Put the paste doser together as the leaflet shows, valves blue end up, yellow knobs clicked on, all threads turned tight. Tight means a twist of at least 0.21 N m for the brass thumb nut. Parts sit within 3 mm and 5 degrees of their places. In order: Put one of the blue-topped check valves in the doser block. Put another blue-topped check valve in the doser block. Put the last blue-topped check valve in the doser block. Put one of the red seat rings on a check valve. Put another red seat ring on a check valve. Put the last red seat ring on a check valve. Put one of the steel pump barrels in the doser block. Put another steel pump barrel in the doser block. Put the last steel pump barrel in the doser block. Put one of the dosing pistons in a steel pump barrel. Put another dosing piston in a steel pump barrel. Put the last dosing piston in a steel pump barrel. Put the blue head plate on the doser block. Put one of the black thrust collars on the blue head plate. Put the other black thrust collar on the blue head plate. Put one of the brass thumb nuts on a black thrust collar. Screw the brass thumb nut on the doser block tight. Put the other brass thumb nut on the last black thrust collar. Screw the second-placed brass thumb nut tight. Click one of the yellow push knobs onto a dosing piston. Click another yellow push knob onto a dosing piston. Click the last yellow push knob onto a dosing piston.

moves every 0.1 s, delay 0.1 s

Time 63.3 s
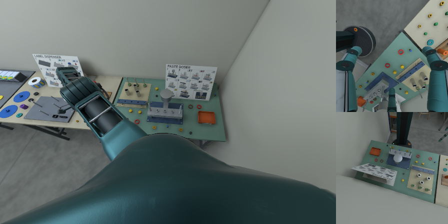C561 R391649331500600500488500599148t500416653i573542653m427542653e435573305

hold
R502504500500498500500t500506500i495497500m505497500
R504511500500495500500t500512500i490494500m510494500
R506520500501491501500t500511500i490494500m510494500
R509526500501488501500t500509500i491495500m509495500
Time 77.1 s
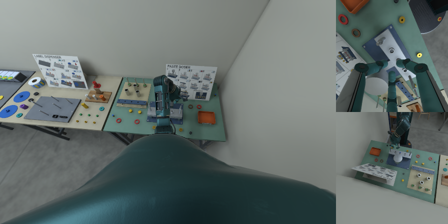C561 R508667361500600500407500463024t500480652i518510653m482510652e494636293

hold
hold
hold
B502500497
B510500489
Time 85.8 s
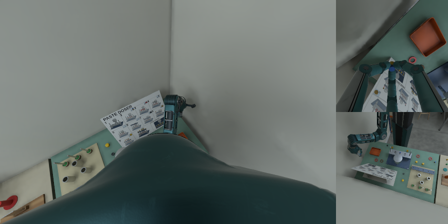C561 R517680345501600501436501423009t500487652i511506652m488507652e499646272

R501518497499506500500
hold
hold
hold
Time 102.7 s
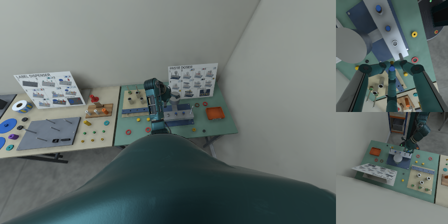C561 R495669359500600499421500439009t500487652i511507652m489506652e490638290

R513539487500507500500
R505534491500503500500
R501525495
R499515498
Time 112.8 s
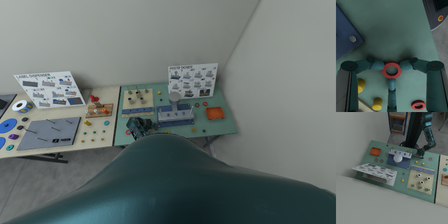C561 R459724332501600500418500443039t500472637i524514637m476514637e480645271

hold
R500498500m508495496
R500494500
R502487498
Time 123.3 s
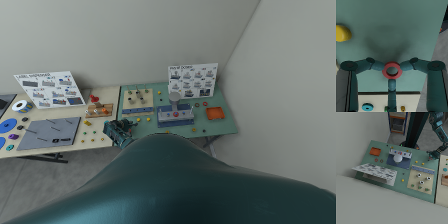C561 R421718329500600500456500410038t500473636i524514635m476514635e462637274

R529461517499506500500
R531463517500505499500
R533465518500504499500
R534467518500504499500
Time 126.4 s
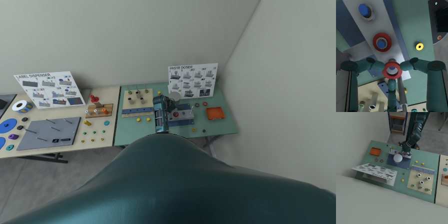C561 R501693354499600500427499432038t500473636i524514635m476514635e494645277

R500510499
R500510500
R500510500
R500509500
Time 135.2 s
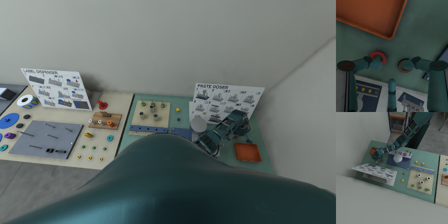C561 R610694313500600500403500526048t500468637i528516637m472516637e541631278

R515500498500501499500
R508500499
hold
hold
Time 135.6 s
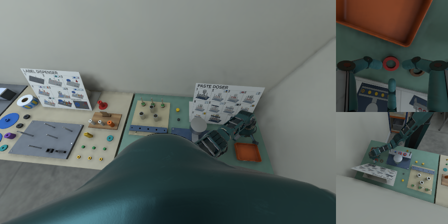C561 R619694311500600500404500528048t500468637i528516637m472516637e548624280

hold
hold
R500507500
R501514501
R502515501
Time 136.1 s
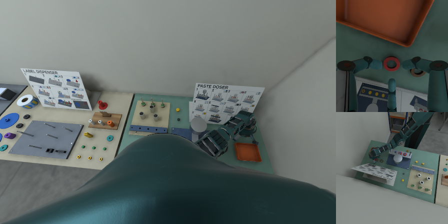C561 R619695311500600500404500528048t500468637i528516637m472516637e548624281

R501512501
R500509500
R500506500
hold
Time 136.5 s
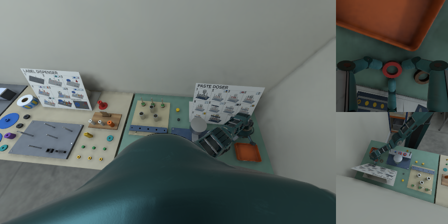C561 R619701312500600500404500528048t500468637i528516637m472516637e551621282

R499502499
hold
Rt500499501m499500501
Ri501501501
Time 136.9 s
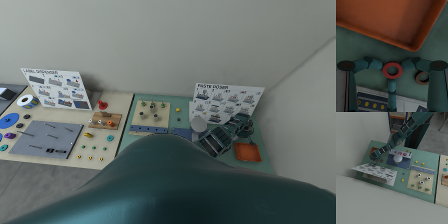C561 R620701312500600500404500528048t500468637i528516637m472516637e551621283

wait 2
Rt500504500i496498500m504498500
hold
Ri495497500m505497500
R499502500t500506500i496497500m504497500
Rt500503499i497498499m503498499
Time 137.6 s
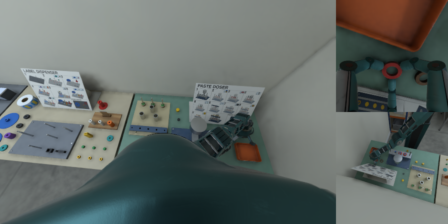C561 R620701312500600500404500528041t500471637i525514637m475514637e551621282

Rt500505497i494497496m506497496
Rt500506496i491495494m509495494
Ri492495495
R499499500m508495496
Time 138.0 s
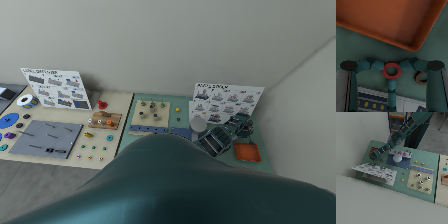C561 R620702312500600500404500528038t500473636i524514635m476514636e551620282

R499494500
R500486499
R498478497500501500500
R496473488500500500500
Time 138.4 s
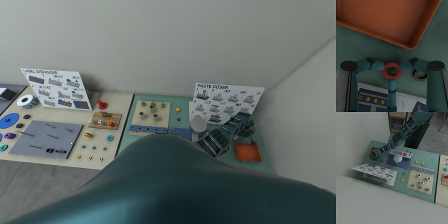C561 R619699312500600500404500528038t500473636i524514635m476514636e549623281

R494470473500497500500
R495475460500497500500
R500484452
R504492455500499501500
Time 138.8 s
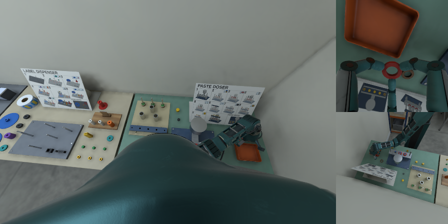C561 R617686298501600500403501525038t500473636i524514635m476514636e543632273

R503497466500498501500
R501500480499498500500
R500500492
hold
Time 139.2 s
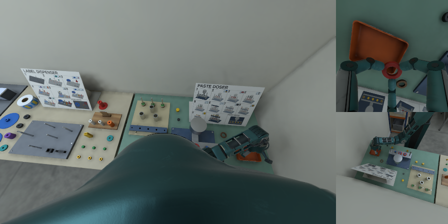C561 R618685286501600500403501523038t500473636i524514635m476514636e540636265

R500500500
hold
hold
hold
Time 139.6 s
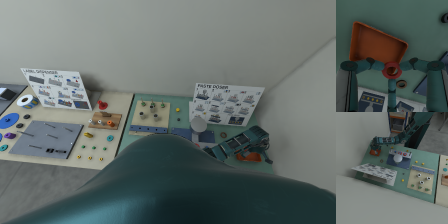C561 R618685285501600500403501523038t500473636i524514635m476514636e540636265

R500495500e500495500
R500487500e500487500
R500479500e500481500
R500476500e501479500
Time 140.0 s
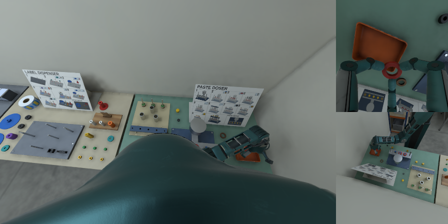C561 R618684285501600500403501523038t500473636i524514635m476514636e540637264

R499475500e501479500
R499478500e500479500
R500485500e499480500
Re500488500
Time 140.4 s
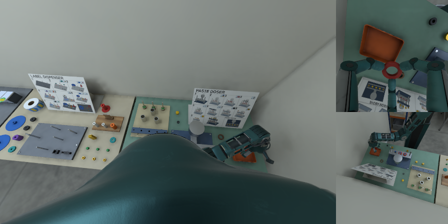C561 R618683285501600500403501523038t500473636i524514635m476514636e540637265

hold
hold
hold
hold
hold
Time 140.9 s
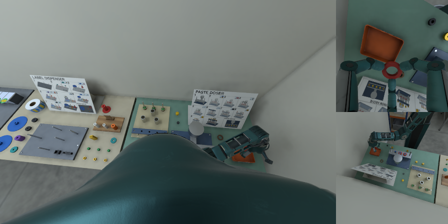C561 R618685285501600500403501523038t500473636i524514635m476514636e540636265

B499500508
B498500522
R499499501 B497500538
B496500551
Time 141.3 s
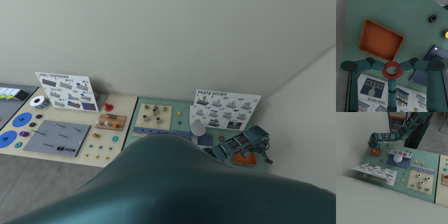C561 R618685285500600500403501523038t500473636i524514635m476514636e540636265

R499500501 B496500561
B495500568
B495500570
B495500569
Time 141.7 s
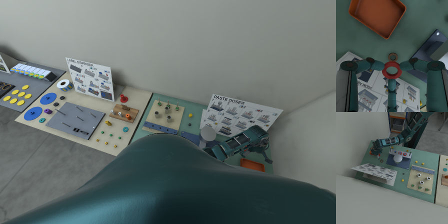C561 R618685286501600500403501523038t500473636i524514635m476514636e541636264

B495500564
B495500556
B496500544
B498500530
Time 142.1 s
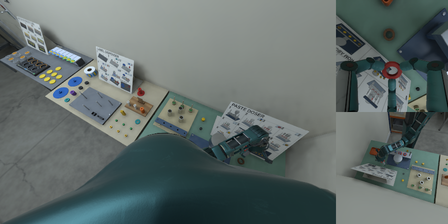C561 R618685286501600499403501523038t500473636i524514635m476514636e540636265

B499500514
R501500499
hold
hold
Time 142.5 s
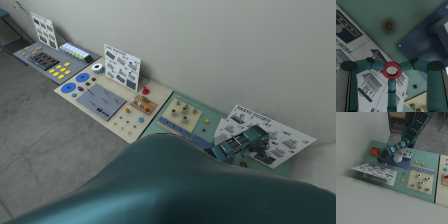C561 R618685285501600499403501523038t500473636i524514635m476514636e540636265

hold
hold
hold
R498490498500501500500
R494480495501502501500
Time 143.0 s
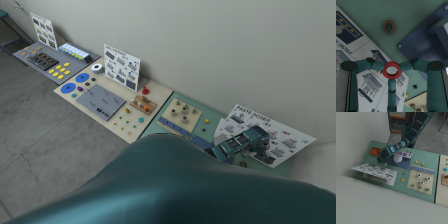C561 R618685285501600500403501523038t500473636i524514635m476514636e540636265

R485474489501501501500
R476471482500499500500
R470474477499497500500
R466479474500497501500
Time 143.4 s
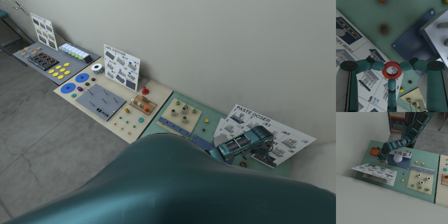C561 R612674281501600500403501524038t500473636i524514635m476514636e536639262

R464485473500498501500
R464490472500498501500
R462496473499498501500
R461503474499498501500
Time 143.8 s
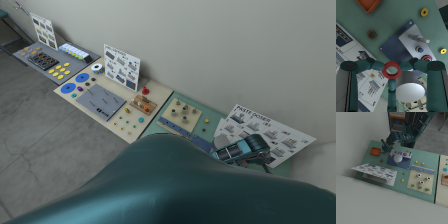C561 R597667269501600501402501520038t500473636i524514635m476514636e526645256

R463513478
R467522482500499501500
R476530490
R486533496500499501500
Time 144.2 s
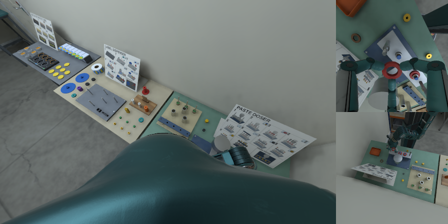C561 R581672260500600500402500518038t500473636i524514635m476514636e509649250

R494528500
R498519500
R500510500
R500503500
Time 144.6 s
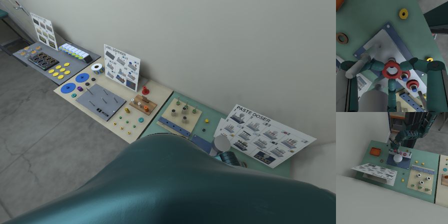C561 R577684259499600500401499517038t500473636i524514635m476514636e500650247

hold
R500499500500500499500
hold
hold
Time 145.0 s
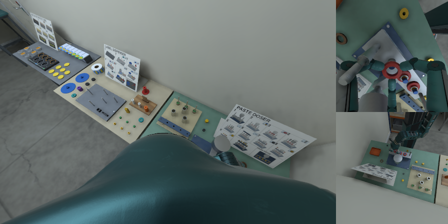C561 R577684259500600500401500517038t500473636i524514635m476514636e499650247

hold
R500505500
R501509500499500500500
R500511500
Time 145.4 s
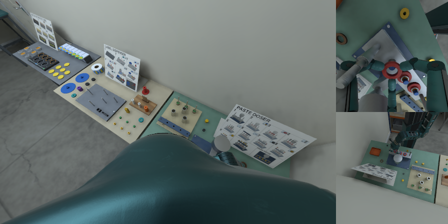C561 R577685259500600500401500517038t500473636i524514635m476514636e499650247

R500510500
R500510499
R500509499
R500508500
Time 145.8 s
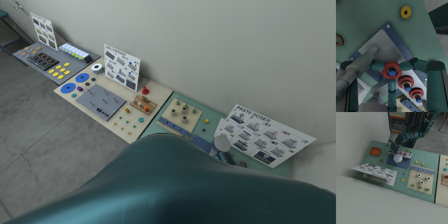C561 R577690259500600499401500517038t500473636i524514635m476514636e498650247

R500507500
hold
R500501500
hold
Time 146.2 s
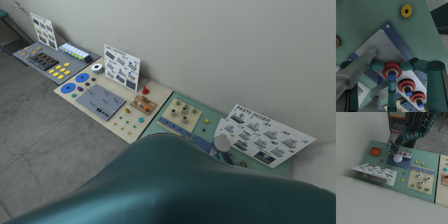C561 R577693259500600499401500517038t500473636i524514635m476514636e497650247

hold
Rt500506496i493496497
hold
hold
R500500500500501500500t500503499i496498499m504498499
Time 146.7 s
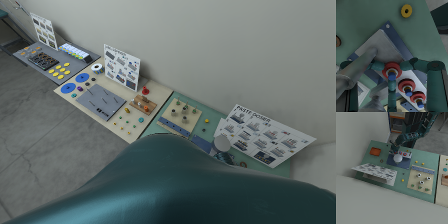C561 R577693259500600499401500517038t500473636i524514635m476514636e497650247

R500500500500502500500t500500501i499500500m501500500
R500500500500503500500t500499501i501500500m499500500
R500499500500503500500t500498499i501501499m499501499
R500495500t500498499i502501499m498501499
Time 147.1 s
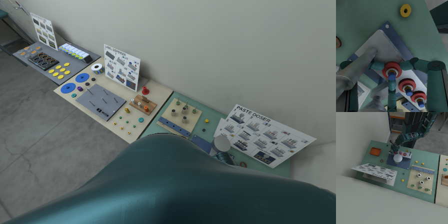C561 R577693259500600500402500520040t500472637i525514636m475514636e497650247

R500489500t500497499i502501500m498501500
R497482501500498500500t500498500
R494476502500495500500t500498501m498501501
R490470504500493500500i501501501
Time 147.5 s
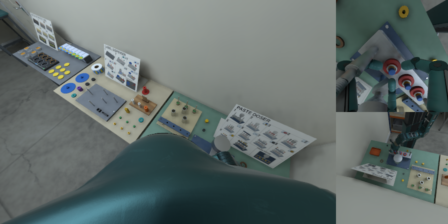C561 R576688259500600500402500520045t500469635i527515636m473515636e498650247

R487467505500491500500
R489472505500492501500
R493480504500494501500
R497490502
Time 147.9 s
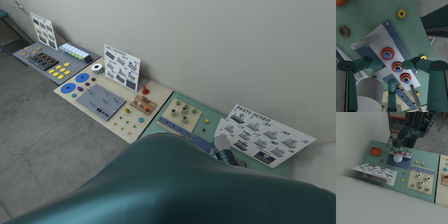C561 R572675261501600500400501508048t500467636i528516637m472516636e499650247

hold
hold
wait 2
Rt500498502i502501502m498501502
Rt500487511i512507511m489507511
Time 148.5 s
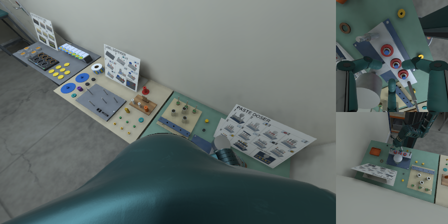C561 R571672261500600500400500506048t500467636i528516637m472516636e499650247

Rt500473515i528516516m472516516
Rt500457513i536521513m464521513
Rt500467506i531518505m469518505
Rt500477499i519511499m481511499
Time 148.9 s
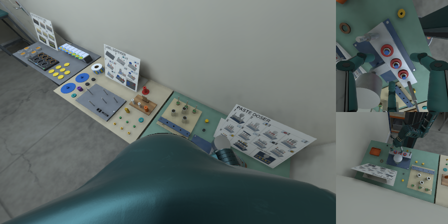C561 R571672261500600500400500506108t500439653i554531653m446531653e499650247

hold
hold
Rt500499500
hold
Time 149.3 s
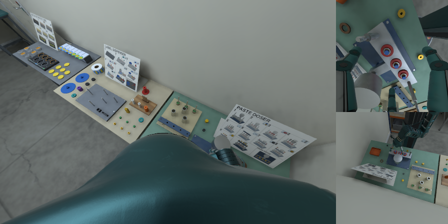C561 R571672261500600500400500506148t500416652i573542653m427542652e499650247

hold
R494500503t500509500i495497500m505497500
R486502507t500513500i490494500m510494500
R479503512501501500500t500511500i490494500m511494500
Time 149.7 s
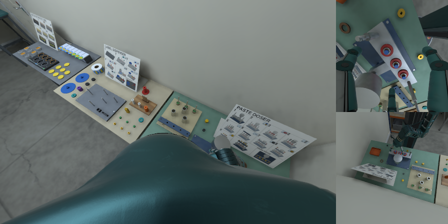C561 R571672261500600500400500506148t500416653i573542653m427542652e499650247

R474504516t500507500i491495500m510494500
R472505518t500505500i490495500m510494500
R472505519t500504500i490494500m510494500
R474506520t500505500i491495500m510494500
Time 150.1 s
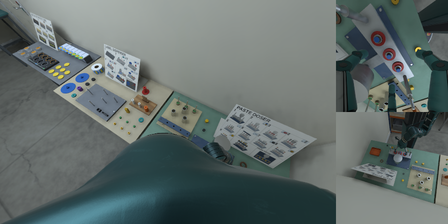C561 R559674269501600500400501507118t500431653i558534653m442533652e491650243

R476506522500501501500t500507500i490494500m510494500
R477506523t500508500i490494500m510494500
R478505525t500508500i490494500m510494500
R478506526t500508500i490494500m510494500
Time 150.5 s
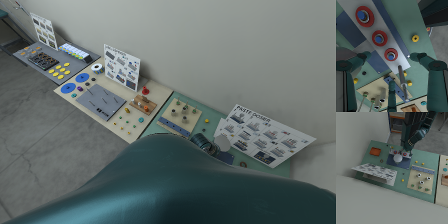C561 R550676277500600500400500508097t500438653i548528653m453527652e489649239

R480506527t500509500i490494500m510494500
R482506527t500508500i489494500m510494500
R484506528t500510500i489494500m510494500
R485506530t500512500i495497500m505497500
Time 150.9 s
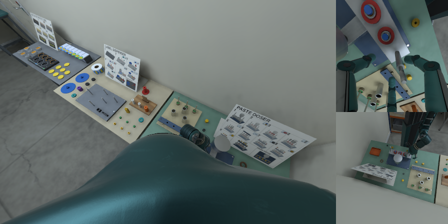C561 R540679290500600500400500508068t500450653i534520653m467519653e493650239

R486506531t500512500i496497500m504498500
R489506531t500513500
R490506531t500503499i494496499m505497499
R492505532t500502500i499499500m501500500
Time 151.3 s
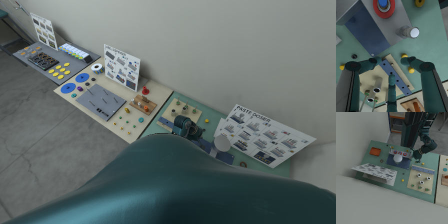C561 R534682302500600500400500508050t500463653i528516653m473516653e497650247

R493505532t500503500
R495506533
R497506533
R498505533
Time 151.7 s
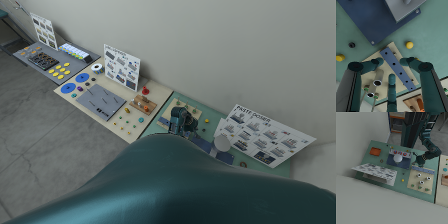C561 R531685318500600500400500508043t500469653i526515653m474515652e500649259

R499505533
R501506533
R502506532
R503505530
